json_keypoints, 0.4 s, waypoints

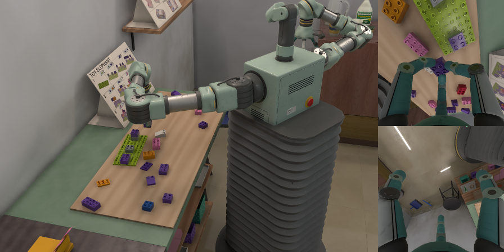R 261 -428 239, 0 0 -100, 37 93 0, 142, tips 0 -82 147, 71 41 147, -71 41 147. L 437 380 96, -2 -3 -100, 72 70 -4, 25, tips 0 17 143, 21 -9 145, -20 -9 145. Base. Camera -963 1225 1056, 68 -52 -52, -62 -78 -3
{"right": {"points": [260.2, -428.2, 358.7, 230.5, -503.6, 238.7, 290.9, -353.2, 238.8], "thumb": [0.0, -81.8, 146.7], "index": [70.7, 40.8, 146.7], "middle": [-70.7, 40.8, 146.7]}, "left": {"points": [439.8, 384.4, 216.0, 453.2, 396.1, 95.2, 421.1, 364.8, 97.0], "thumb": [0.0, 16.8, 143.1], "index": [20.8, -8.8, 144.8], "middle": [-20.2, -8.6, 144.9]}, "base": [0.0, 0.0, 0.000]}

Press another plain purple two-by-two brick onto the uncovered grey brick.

{"right": {"points": [260.1, -427.8, 359.0, 230.5, -503.2, 238.9, 290.8, -352.8, 239.0]}, "left": {"points": [406.8, 493.4, 205.7, 413.9, 499.0, 85.1, 391.9, 478.1, 86.6], "thumb": [0.0, 0.0, 133.8], "index": [-11.2, 4.2, 124.8], "middle": [11.8, 4.4, 124.9]}, "base": [0.1, 0.1, 0.000]}
